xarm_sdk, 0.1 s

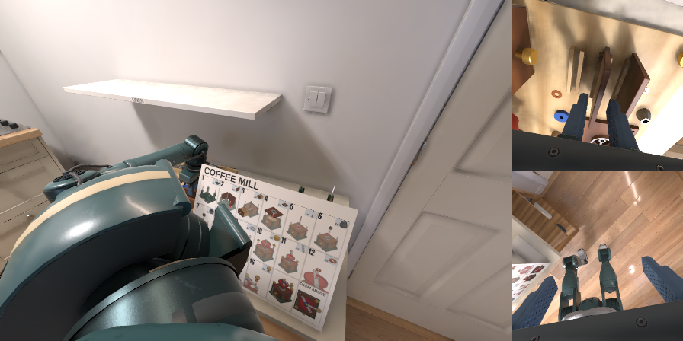R 391 -143 418, 0 0 -100, 0 -100 0, 110. L 176 678 82, -14 22 -96, -84 -54 0, 25. Base. Head 57 34. Camera 77 74 558, 45 69 -56, 84 -54 0
right.set_servo_cartesian([391.4, -142.8, 418.1, -180.0, 0.0, 0.0])
right.set_gripper_position(850)
left.set_servo_cartesian([176.2, 677.5, 82.2, -179.8, 15.4, -57.0])
left.set_gripper_position(192)
base.move(0.0, 0.0, 0.0)
head.move(57.2, 34.3)

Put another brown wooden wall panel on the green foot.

right.set_servo_cartesian([391.3, -142.8, 418.1, -180.0, 0.0, 0.0])
left.set_servo_cartesian([176.5, 677.5, 72.2, -179.8, 15.4, -56.5])
base.move(0.1, 0.0, 0.0)
